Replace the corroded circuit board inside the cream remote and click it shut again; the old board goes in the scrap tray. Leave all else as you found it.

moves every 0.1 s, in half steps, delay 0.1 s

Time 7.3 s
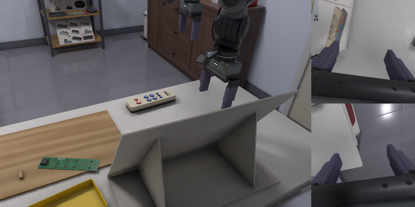C534 R539592518499600499462501593094e521494584 L548605416496600501454497589094e599491381

hold
B500499501
B501496505
B501492511
B502487517
B503483522
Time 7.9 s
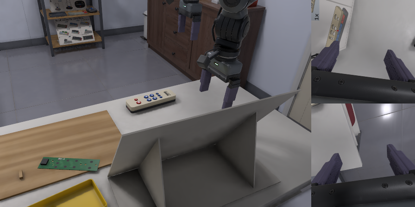C534 R538592518499600499460501592094e517494583 L548605416495600501452497588094e601491383

B503479527
B504475532
B505472537
B506468542
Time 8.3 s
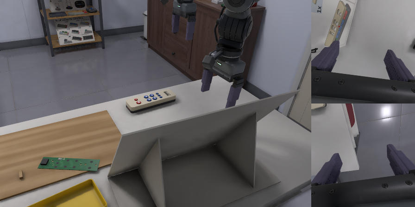C534 R532592517500600499453501588094e507494581 L550605417495600501446497584094e605491387

B506465546
B507461551
B508458555
B508455559
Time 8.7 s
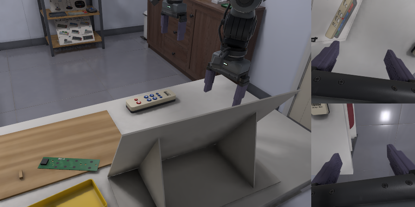C534 R521593515500600499441501581094e488494574 L554605418495600500434497575094e612491396

B509452563
B510450566
B511448569
B511446572
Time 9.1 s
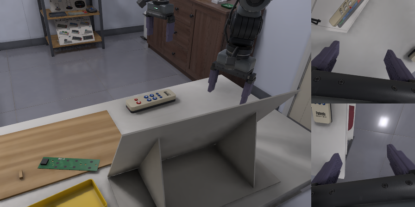C534 R506592508500600499425501566094e457494556 L559605421495600499419497559094e621491414

B512443575
B512441577
B513440579
B513439581
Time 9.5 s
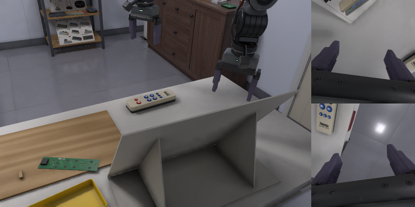C534 R493592498500600499413501549094e438494538 L563605424496600498409497541094e625491429

B513438582
B513438583
B514437583
B514437583
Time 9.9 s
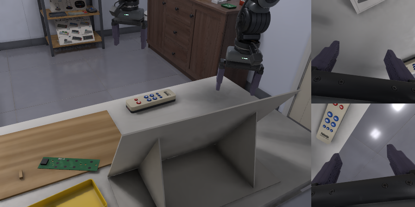C534 R480592483501600499403501525094e417494508 L567605429496600497401497516094e626491449

B513437583
B513438583
B513438582
B513439581
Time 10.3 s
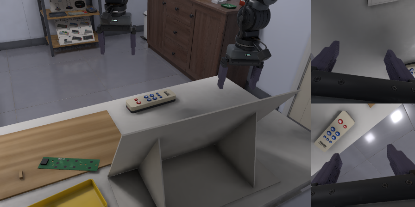C534 R472592465501600499400501499094e404494473 L569605435497600496401497490094e621491470

B513440579
B512442577
B512444575
B511445572
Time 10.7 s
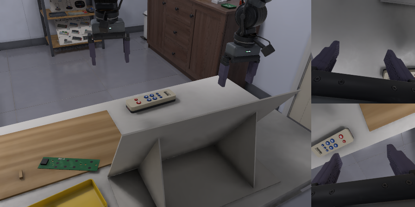C534 R468592444501600499404501472094e402494429 L570605442498600495407497463094e609491492

B510447569
B510450566
B510452563
B509455560
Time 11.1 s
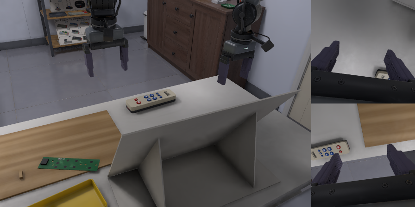C534 R469592428501600500412501452094e407494399 L569605448499600495417497445094e597491504

B508458555
B507461551
B506465546
B505468542
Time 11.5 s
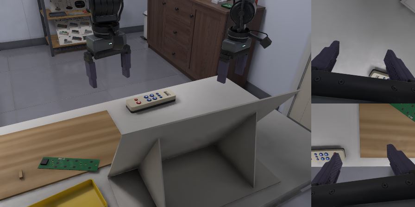C534 R472592417501600500420501439094e414494382 L568605451500600495426497433094e589491510

B505472537
B504476532
B503479527
B502483522
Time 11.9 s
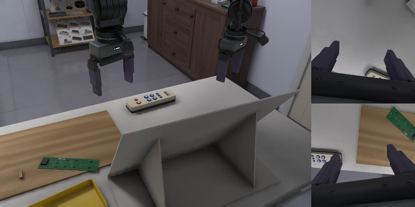C534 R476592408501600500428501431094e422494367 L567605454500600495435497424094e580491515

B502488517
B501492511
B501495506
hold
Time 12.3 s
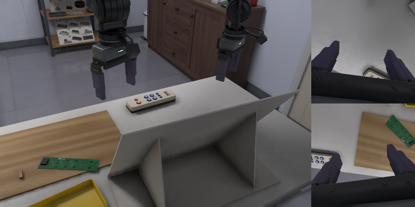C534 R478592405502600500432501427094e426494360 L567605455501600495439497421094e576491517

hold
hold
hold
hold
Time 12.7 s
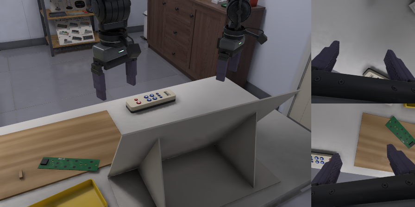C534 R478592404502600500432501426094e426494360 L567605455501600495439497421094e576491517

R497500495489496492480 L486504498494514499480
R495500491480490483500 L472508496486528498500
R493500493477488480500 L468510497484532496500
R493500493477490480500 L468508495484532496500
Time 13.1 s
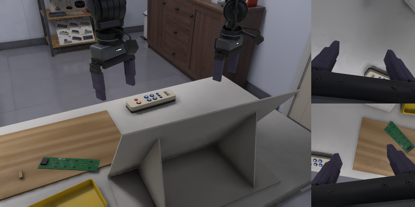C534 R477592403510599490436499423087e424495360 L563606455501599489429493430092e577491520

R495498491477490480500 L470508496484532498500
R495498491476490482500 L468508495484532498500
R495498493477490480500 L466508495484532498500
R495498495477488480500e459506502 L468508495484532498500e504520527
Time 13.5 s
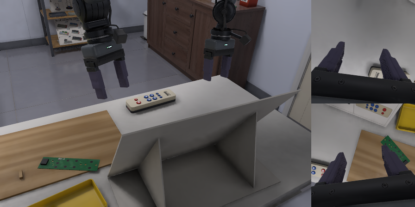C534 R476592401523594476441494419074e421497360 L556608454500598478415488448074e577492523

R495496495478490483500 L470508496486530498500e502522531
R497496495484492486500 L474506498486526496500
R499496494489496492500e466480497 L480504497490520497500
Re463502503 L490502499496510499500
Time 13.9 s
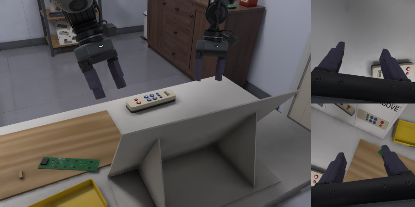C534 R475592401537586464446489416074e412496360 L550609453496595468405486471074e578496528

R502498500500500498500e458516508
Re460520510
Re460520512
Re464518513
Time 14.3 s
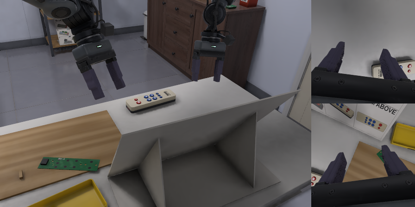C534 R475591400538584463446488417074e403499362 L549610453495594467404486475074e578496529

Re468518512
Re470518512
Re472518514
Re474518514
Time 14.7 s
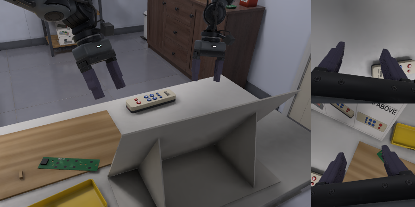C534 R475591400539584463446488417074e396503365 L549610453495594467404486475074e578496528

Re474516514
Re476516515
Re478516515
Re478516515
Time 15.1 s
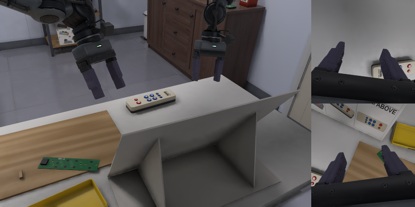C534 R475591400539584463446488417074e389508369 L549610453495594467404486475074e578496528

Re480516515
Re480516515
Re481518517
Re479516517
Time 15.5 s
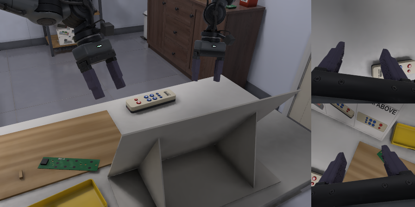C534 R475591400539584463446488417074e385511372 L549610453495594467404486475074e578496528

Re479518519
R502498498e481518519
Re481518519
Re481518521
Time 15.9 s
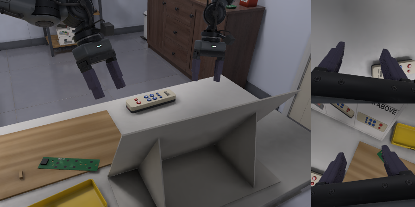C534 R475591400539584463446488417074e380516377 L549610453495594467404486475074e578496529

R506500503498498498500 L496500499498502500500
R509498505497496493500 L494502499496506499500
R501498496493498493500e530510488 L492502499496508499500
R491498491491498495500 L490502499496508499500
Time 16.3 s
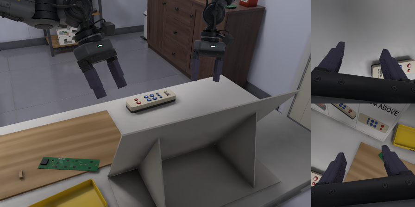C534 R476591401542583463447488416074e382518377 L548610452494594465403486478074e578497529

R493498491491496495500 L490502501496508499500e499510508
R495500493491498495500e518524505 L490502499496508499500e498512512
R497500493491498495500 L492502499496508499500e498512512
R499498494491498495500 L492502499496508499500e498512512
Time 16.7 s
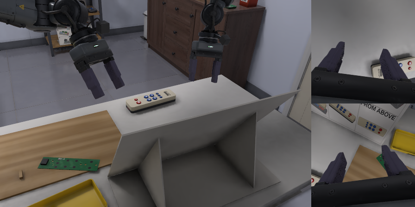C534 R475591400546578458449485415074e385522378 L545610452492593463402486485074e577499531

R497500495493498495500 L494502499498506500500e499508508
hold
R500500498
hold
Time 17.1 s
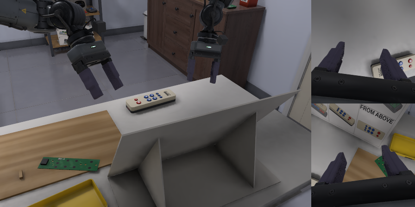C534 R474591399549575456450483415074e385523379 L545611452491592462402486488074e577500532

hold
hold
R501514518503488496500 L472506498492514501500
R502530539503474492500 L446512496486528502500
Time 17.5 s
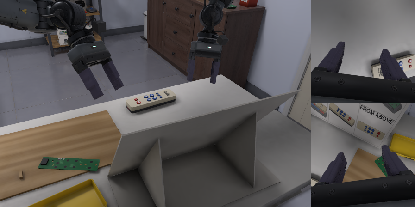C534 R475591399550575457450484415074e385524379 L544611452491592461402486490074e577500532

R499536546505470491500 L436516499485532504500
R501536549507470491500 L437516499485532504500e492530503
R501536547505468491500 L440514497483532504500e490536511
R499536548505468491500 L438514497483532504500e489534504
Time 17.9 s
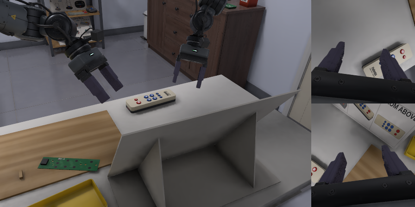C534 R475599409563573472470489405074e382519378 L530614451478587455403484516074e576505533

R499536548505470491500 L437514499485532504500
R499534548505470491500 L440514497485532504500
R499534548505468493500 L440514497485532504500e486534498
R497536548505468493500 L435514501485532504500e484538500
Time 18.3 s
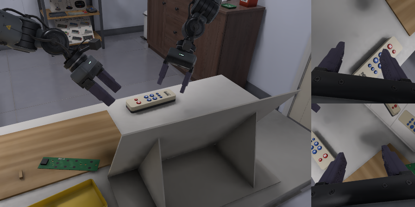C534 R475607420572569490492494400074e381520378 L516617451464580452411485542074e574511532

R497534546507470491500 L437514501483532504500
R497532546507470491500 L439514499483532504500
R497534546505470491500 L439514499485532504500
R497534548505470491500 L439514501485532504500
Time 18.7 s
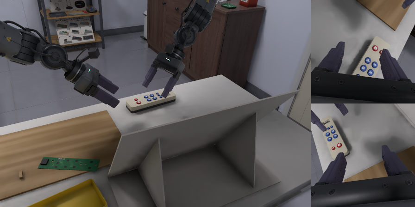C534 R474614430576563511516498401074e383522379 L502621450450573454424489564074e570518529

R497534548505470493500 L439514501486532502500
R497534546505470493500 L439514501486532502500
R496534544503470490500 L439514501485532504500
R496530542503472490500e530522502 L443514502485528504500
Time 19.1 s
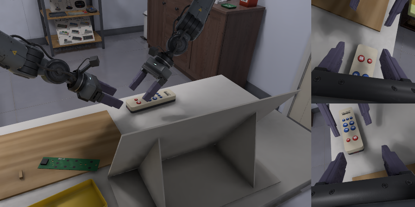C534 R474622441576557531538500407074e387526380 L488624451438567460443496582074e566523522

R496518526503482496500 L465508501492518503500
R499506508502494500500 L490502501
hold
hold
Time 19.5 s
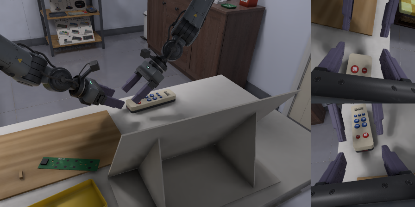C534 R473626446574555540548500412074e391529380 L482625451432564464453500588074e563526517

R506512503500500498500 L500514500
R509524505501500496500 L500528498
R511526508503500496500 L500530500
R511526506503500496500 L500526502
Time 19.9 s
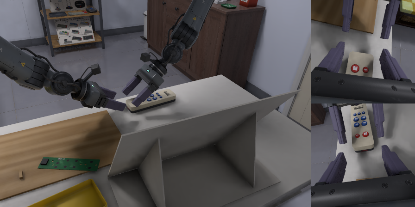C534 R474629447575553541548500412074e392532381 L482629451432564464453500588074e562527516

R512526504501500496500 L502522500
R509524505501500496500 L502520500
R506514503
R502504500
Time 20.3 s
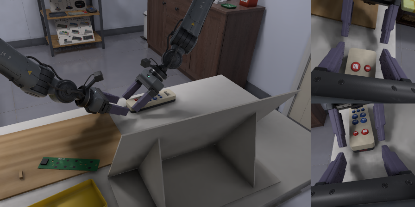C534 R477634448576550541548500412074e395537385 L482634451432564464453500588074e559530516

L500500498
R500500500 L500500498500500498460
L500500500500500500460
L500500500500500500460
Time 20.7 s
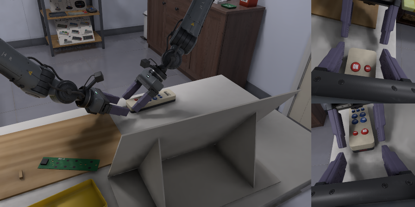C534 R477635448576550541548500412074e396537385 L482634451433564464453500588074e559531516

hold
L500500500500500500460
L500500500500500500490
L500500500500500500490
L500500500500500500490
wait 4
L502490502497500506500
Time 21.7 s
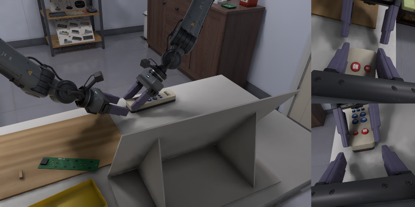C534 R477635448576550541548500412074e396537385 L482634451433564464452500588055e559531516

L504482503494500511500
L506478501492500511500
L504478501492500513500
L504478503494500513500
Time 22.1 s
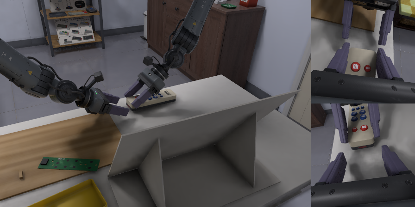C534 R477635448576550541548500412074e396537385 L483631451429559461453501588055e560530518

L504480503494500511500
L502488502497500508500
L500496500
hold
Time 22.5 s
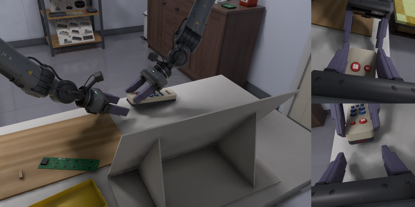C534 R477635448576550541548500412074e396537385 L484627452425552460453500588055e561530521

hold
R511502506
R523504511
R526506514502502498500
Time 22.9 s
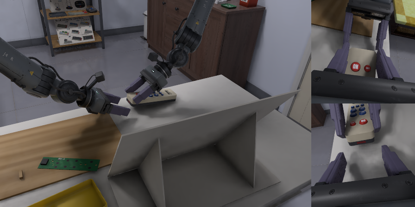C534 R479635449576550541548500412074e397539386 L484627451425552459453500588055e561530521

R524506514
R524504514
R523504511
R513502506
